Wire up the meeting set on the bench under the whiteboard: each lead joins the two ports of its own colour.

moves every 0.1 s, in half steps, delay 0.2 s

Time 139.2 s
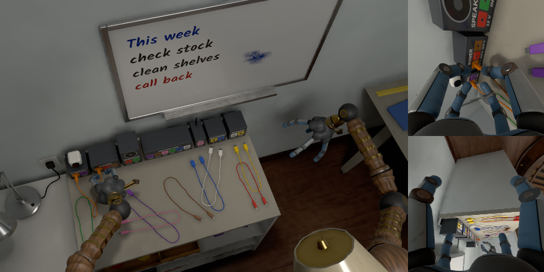C561 R634915472450587493449465422195t500390679i609500679m500609679r391500679e704867378 L416912411454561565583556506041t500530678i530500678m500470679r470499679e420818279

L578512440500470500500e510558514
L568522448500472500500e516588509
L553528459500476500500e525616496
L534536472499482502500e528608495
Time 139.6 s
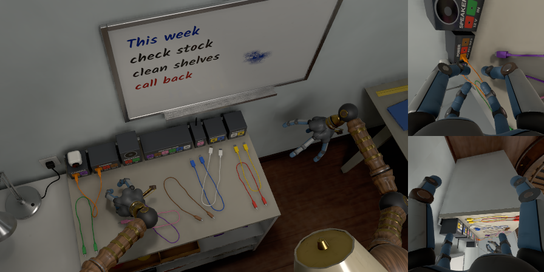C561 R634915472450587493449465422195t500390679i609500679m500609679r391500679e704867378 L430915400443561555581555521041t500530678i531500678m500469679r470499679e421831278

L518536485499488502500e523572506
L506524495
L504510498500498500500
L501502498
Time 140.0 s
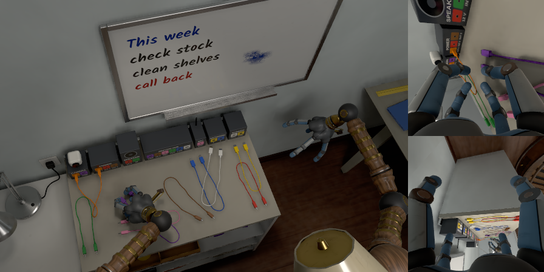C561 R634915472450587493449465422195t500390679i609500679m500609679r391500679e704867378 L434922396438562549578556528041t500530678i531500678m500469679r470499679e426847277

L501500498
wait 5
L500500497
hold
hold
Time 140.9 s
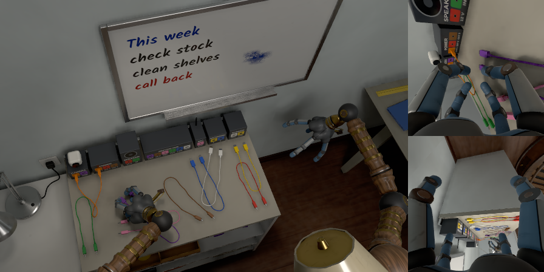C561 R634915472450587493449465422195t500390679i609500679m500609679r391500679e704867378 L435922396438562549578556529041t500530678i531500678m500469679r470499679e426848277

hold
L485512511
L471524521
L473530521e506510516
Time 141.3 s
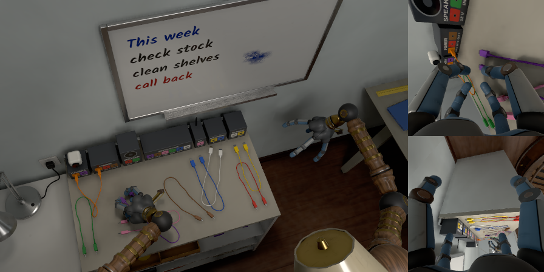C561 R634915472450587493449465422195t500390679i609500679m500609679r391500679e704867378 L432924398438562549578556529041t500530678i531500678m500469679r470499679e426848277

L481528513e506510516
L488522506e506512512
L497516500e506510509
hold
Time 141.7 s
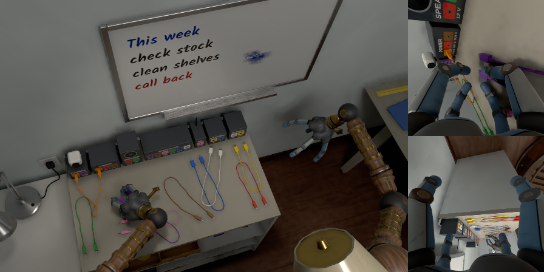C561 R634915472450587493449465422195t500390679i609500679m500609679r391500679e704867378 L428930401438562548578556529041t500530678i531500678m500469679r470499679e427850279

L501502498t500499500i498500500m500502500r502501500
Lt500493501i493500500m500508500r505501500
L498504499t500491501i489500500m500510500
Lt500496501i496500500m500505500r505501500
